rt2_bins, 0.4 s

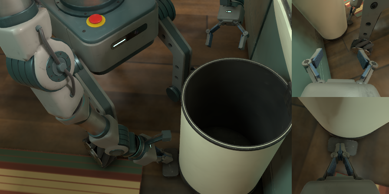R 373 -56 32, 32 54 -78, 86 -51 0, 0. L 269 288 192, 46 -71 -53, -89 -35 -30, 96. Base. Camera 656 -346 913, -46 36 -81, 66 75 -4

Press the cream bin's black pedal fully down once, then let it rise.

0 126 127 131 127 129 128 254 128 128 128 128 128 128 0 128 128 128
